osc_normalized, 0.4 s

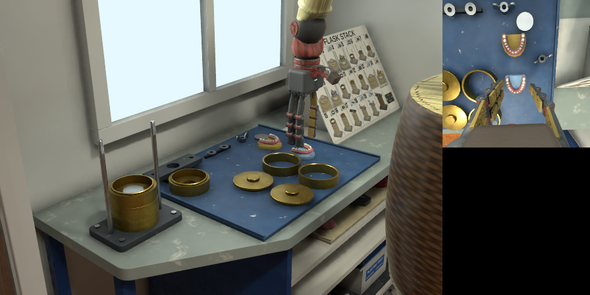R 585 -204 70, 1 0 -100, 9 -100 0, 63. Base. Camera -200 819 568, 68 -63 -38, -69 -73 -3

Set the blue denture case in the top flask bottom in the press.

[0.000, 0.009, 0.002, 0.000, 0.000, 0.000, 0.04, 0.000, 0.000, 0.000]
